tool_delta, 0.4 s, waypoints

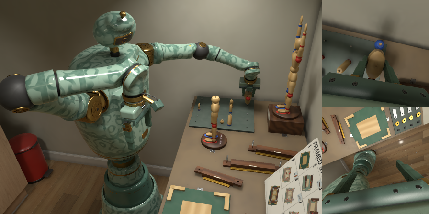R -105 546 701, 1 100 0, -39 1 -92, 110. L 450 863 1421, 9 94 33, 97 0 -26, 42. Base. Camera 953, -4 54 84, 100 7 0

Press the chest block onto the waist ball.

R499500500 L444462365500500500490 B500500500
